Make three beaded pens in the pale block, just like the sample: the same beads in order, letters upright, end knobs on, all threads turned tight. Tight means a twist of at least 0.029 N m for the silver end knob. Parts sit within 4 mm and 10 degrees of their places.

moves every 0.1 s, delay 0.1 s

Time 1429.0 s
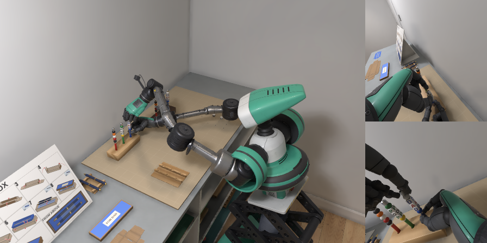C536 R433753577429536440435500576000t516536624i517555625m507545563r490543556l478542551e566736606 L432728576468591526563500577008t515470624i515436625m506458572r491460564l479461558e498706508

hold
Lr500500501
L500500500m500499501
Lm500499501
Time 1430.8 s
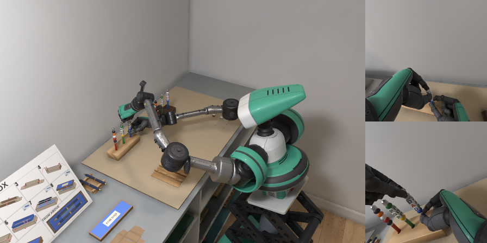C536 R433753577429536440435500576000t516536624i517555625m507545563r490543556l478542551e566736606 L432728576504592539600499493000t515463624i516441625m506456572r490460563l479460557e492712484

L496499501502543500500m500500497r500500497l500500498
L497499502502536500500m500500497r500500497l500500498
L499499501501521500500
L500499500501507500500m500500497r500499497l500499498
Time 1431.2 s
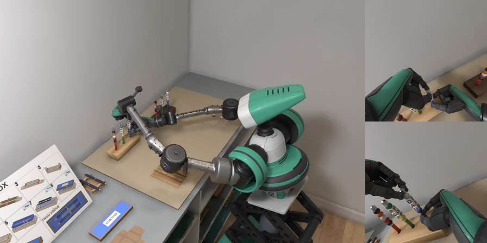C536 R433753577429536440435500576000t517536624i517555625m507545563r490543556l478542551e566736606 L431728576524591533581499442000t515463624i516441625m506456568r490460560l479460555e490717487

hold
Li501510497m500500497r500499498l500499498
hold
Lm500499497r500499498l500499498
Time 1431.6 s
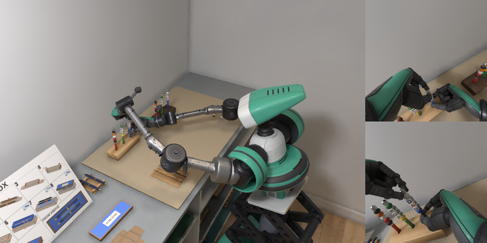C536 R433753577429536440435500576000t517536624i517555625m507545563r490543556l478542551e566736606 L431728576526591532577500437000t515463624i516441625m507456565r490459558l478459552e490718488

hold
hold
Lr499498499
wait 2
L501498499500496500500t501495499i501506499r500501500
L501499499500490500500t501500500i500501500
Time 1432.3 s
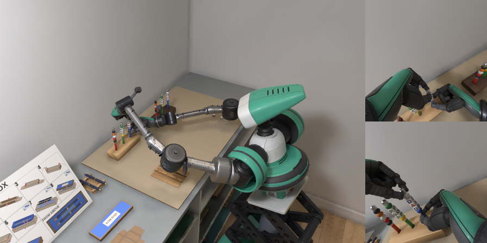C536 R433753578429536440435500576000t517536624i517555625m507545563r490543556l478542551e566736606 L431728576526591532578500437000t515463624i516441625m507455563r490457555l478458551e490718488

L502499499499475500500t500501500i500499500
L504499499499459500500t500501500i500498500e505486483
L506499499499451500500t500502500i500498500e506482494
L505499500499449500500t500503500i499497500e506482512
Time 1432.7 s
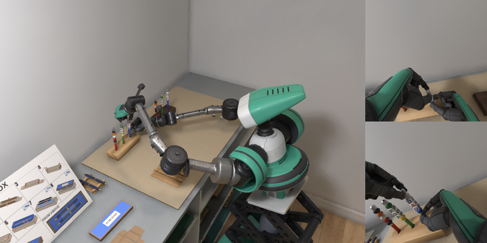C536 R433753577429536440435500576000t517536624i517555625m507545563r490543556l478542551e566736606 L431728576510591540598499478003t515465624i516439626m507455562r490458556l478458551e491715482

L504501502499446500500e507480532
L503501502499444501500e509481549
L504499502498450501500t500502500m500500502r500501503l500501501
L504498502499459500500t500502500m500501507l501502505
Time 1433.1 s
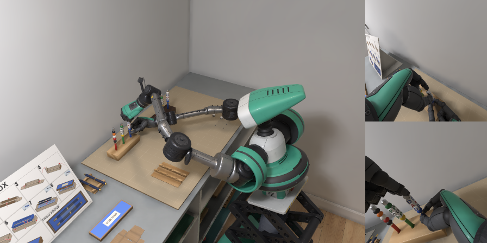C536 R433753578429536440435500576000t516536624i517556625m507545563r490543556l478542551e566736606 L431728576478591535584499555007t515468624i515437626m507455562r490458556l478458551e494707493

L503499501499475500500t500502500m500501505r500501507l500501504
L502501501499490500500m500501508r500501506l501502504
Lr500501503l501501505
Lm499500505r500500502l501501504
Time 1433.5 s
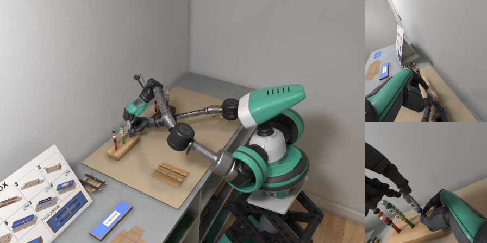C536 R433753577429536440435500576000t516536624i517556625m507545563r490543556l478542551e566736606 L432728576468591526563500578008t514470624i515436626m507457570r490460563l478461556e498706508

Lr500500502l500500502
Lt500499500i500503500m500500502r500500503l500500501
L500499500t501496500i501506500m500500501
L499499501499501500500i501506500
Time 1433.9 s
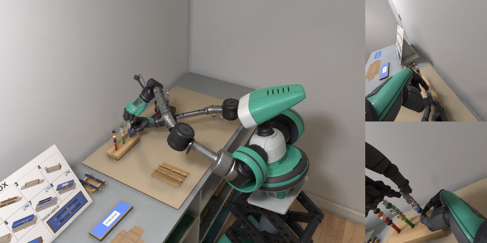C536 R433753577429536440435500576000t516536624i517556625m507545563r490543556l478542551e566736606 L432728576469591526563500578007t514469624i515437626m506457574r490460565l478461559e498706509

L500500501499502500500t500496500i501507500
L500500500500503500500t500496500i501506500
L500499499501510500500t500498499i500504498
L499499499500520499500t501493498i501507497m500500498r500500498l501500499e494499472
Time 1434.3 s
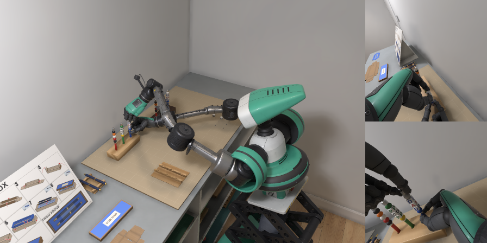C536 R433753578429536440435500576000t516536624i517556625m507545563r490543556l478542551e566736606 L432728577470592527567500575002t515467625i516443627m506457574r490460566l478461559e498706508

L498500498500531499500t501489496i502511495m500500497r500500497l501500497
L498500497501541499500t501488496m500500497
L498501498501547499500i502511496m500500497r500500497e491515453
L497500499501549500500m500500497r500500497l501499497
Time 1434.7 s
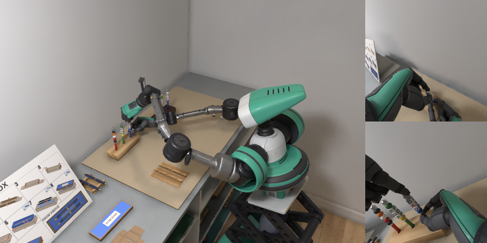C536 R433753577429536440435500576000t516536624i517555625m507545563r490543556l478542551e566736606 L432728576488592538595499532000t515465624i516444625m506456571r490460563l479461557e494708493

L497499500501549500500m500500497
L496498500502549500500t501490497m500500497r500500497
L496498500502544500500m500500497r500499497l500500498e495512506
L496499500502537500500e497506517
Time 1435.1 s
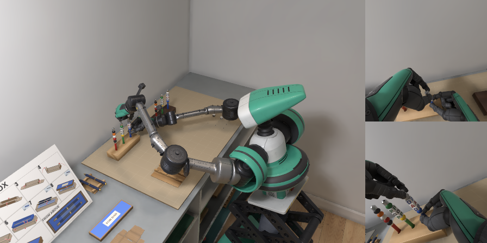C536 R433753577429536440435499576000t517536624i517555625m507545563r490543556l478542551e566736606 L431728577516592536592499461000t515465624i517444625m506456568r490460560l479460554e491715483

L499499501502524500500m500500497r500499498l500500498
hold
Lt501492498i501509497m500500497r500499498l500499499
L500498499500500500500t501496499i500505498m500499498
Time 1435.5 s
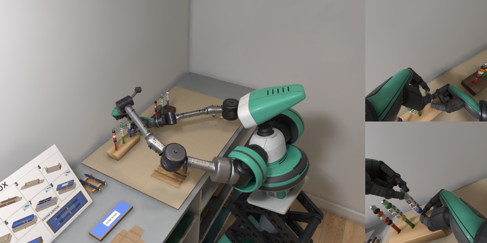C536 R433753577429536440435500576000t517536624i517555625m507545563r490543556l478542551e566736606 L431728577526591531577500437000t515464624i517444625m506456565r490459558l479460552e490717488

Lt501497499i500504499m500499500r499499500l500499500
Lt501496499m500500502r499499501l500500501
Lt501496499i501504499r500500501
L501499500500497500500t500498500i500502500m500501500
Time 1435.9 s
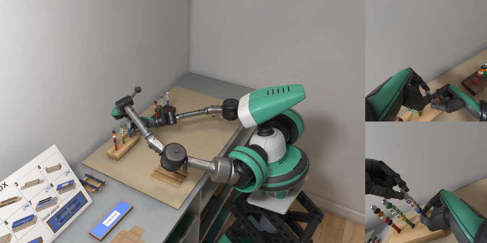C536 R433753577429536440435500576000t517536624i517555625m507545563r490543556l478542551e566736606 L431728577526591531577500436001t515465624i516443626m506456565r490458557l478459552e490717489

L501499500500492500500t500501500i500500499m500500498r501500499l500500499
L502499499499478500500i500499499r500500499
L504499498499462500500t500502500i500498500
L505499498499452500500t500502500i500498500
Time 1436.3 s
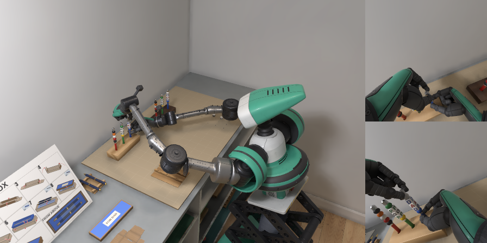C536 R433753577429536439435500576000t517536624i517555625m507545563r490543556l478542551e566736606 L431728576518592536590499457003t515467624i516442625m506456563r491458557l478459551e491716485

L505499499499449500500t500504500i499496500e507480507
L505499502499446501500t500502500e508478527
L504499502499444501500e510478546
L504500502499448500500i500497500m500500502r500501502l500500502
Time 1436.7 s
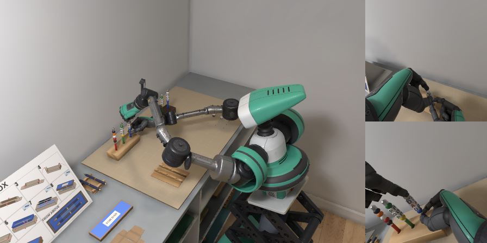C536 R433753577429536440435500576000t516536624i517556625m507545563r490543556l478542551e566736606 L432728576487591539594499533008t515470624i515439625m506456563r490458557l478459551e493709487

L503498502499457500500m500501507r500501506l501501503
L503500502498472500500t500501500m500501507l501502504
L502500501498488500500m500502505l501501505
L501500499499497500500m500501504r500500502
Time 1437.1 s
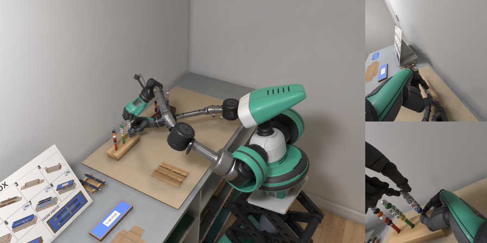C536 R433753578429536440435500576000t516536624i517556625m507545563r490543556l478542551e566736606 L432727577469591526564500577009t515470624i516436625m506457569r490460562l479461555e498705508

Lm500500502r500500502l500500503
Lm500500502r500500502
Lm500499502r500500502l500500502
Lt500496500i500504500m500499503r500500502
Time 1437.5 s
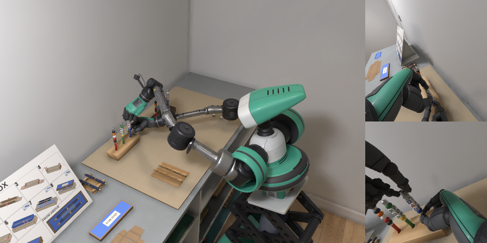C536 R433753577429536440435500576000t516536624i517556625m507545563r490543556l478542551e566736606 L432727576469592525563500577009t515470624i516436625m507458572r490460564l479461559e498705509

L500501500
L500501500501501500500t500496500i500504500
Lt500496500i500505500
L500499499500501500500
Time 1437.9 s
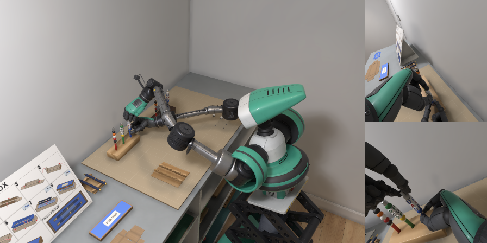C536 R433753577429536440435500576000t516536624i517556625m507545563r490543556l478542551e566736606 L432728577469591526564500577003t515466624i516440625m507457575r490460566l479461560e498705509

L500499500500502500500t500496500i501505500
L500500500500507500500t500498499i500503499m500500499
L500500499500516500500t500493497i501507497m500500497r500500498l500500498
L499500498500527499500t501489496i502511496r500500497l501500497
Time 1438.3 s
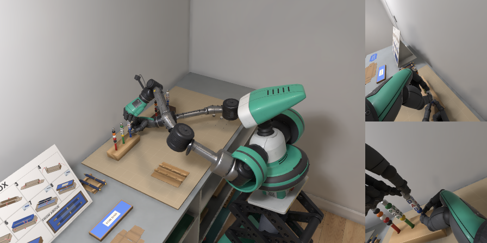C536 R433753578429536440435500576000t516536624i517556625m507545563r490543556l478542551e566736606 L432728577471591528570500571002t515466624i516442626m507457574r490460566l479461560e497705506

L498499497501537499500i502510496m500500497e491505455
L498499498501544500500m500500497r500500497l501499497
L498499499501548500500m500500497r500500497
L497498499501549500500m500500497l500500498
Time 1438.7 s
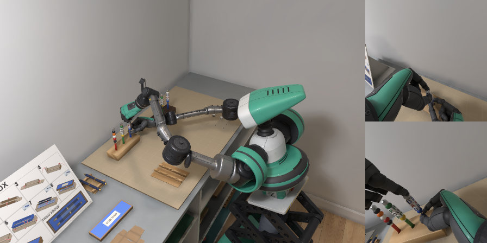C536 R433753577429536440435500576000t517536624i517555625m507545563r490543556l478542551e566736606 L432728576492592539598500522000t515465624i516443625m507456570r490460562l479460556e494708490

L496498500501549500500m500500497r500500497l500500498e495515487
L496498500502546500500e496512500
L497498501502541500500m500500497r500500497l500499498
L498499501502530500500
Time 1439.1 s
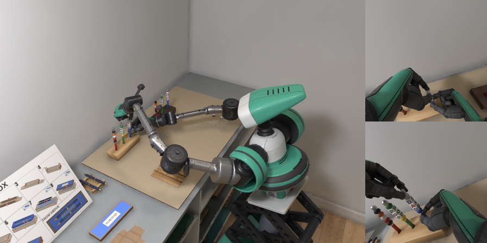C536 R433753577429536440435499576000t517536624i517555625m507545563r490543556l478542551e566736606 L431728576519592535588499453000t515465624i516443625m507456567r491460559l479460554e491715483

L499499502501515500500m500500497r499499498l500499498
hold
L501498499
Lm500499499r500499499l500499499
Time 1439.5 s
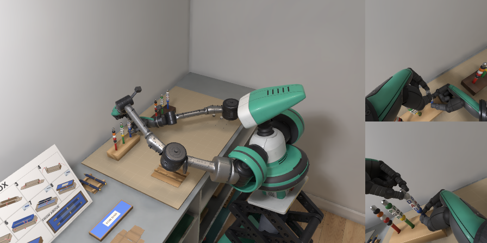C536 R433753578429536440435500576000t517536624i517555625m507545563r490543556l478542551e566736606 L431728577526591531577499436000t516465624i516443625m507456564r490459557l479459552e491717489

hold
L500499500501499500500t501492498i501508498
L500499500500496500500t500497499i500503499
L501499499500491500500t500501500i500499500m500501501r500501501l500501501
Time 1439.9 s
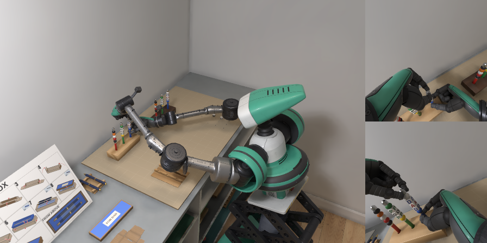C536 R433753578429536440435500576000t517536624i517555625m507545563r490543556l478542551e566736606 L431728577526591532577500437001t516465624i516443625m507455563r490458556l478458551e490717488

L503499499500477500500
L504499498499461500500t500502500i500499500
L505499499499452500500t500502500i500498500e506480495
L505500500499448500500t500503500i500497500
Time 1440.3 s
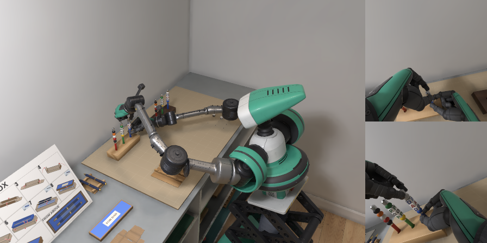C536 R433753577429536440435500576000t516536624i517555625m507545563r490543556l478542551e566736606 L431728576511591539597499476003t515467624i516441625m507456564r490459557l478459552e491715482

L504500501499446500500t500502500i500498500
L503500502499444500500
L503500502498449501500t500501500i499499500m500499503r500500502l501501502e512485556
L503499502498458501500i499498500m500500504r500501506l501501504
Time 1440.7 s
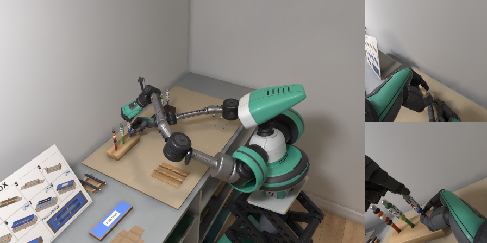C536 R433753577429536440435500576000t516536624i517556625m507545563r490543556l478542551e566736606 L432728576479591536585499553007t515469624i516438625m507456564r490459557l478459552e494707493

L503498501499473500500l500501503
Lt500501500m499501506r500500503
Lr500500502l500500502
Lm499500505r500500502
